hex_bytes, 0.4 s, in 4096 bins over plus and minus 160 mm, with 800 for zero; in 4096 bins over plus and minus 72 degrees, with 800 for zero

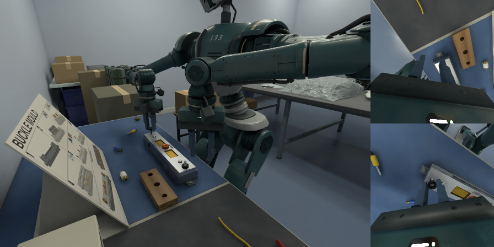R -157 308 765, 0 100 0, 94 0 -33, 20. L 36 258 453, 0 100 0, -99 0 17, 35. Base. Camera 1188, -1 36 93, 100 3 0

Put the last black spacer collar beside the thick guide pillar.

7DC8067C0800800800FF0800800800800800800ADD800800800
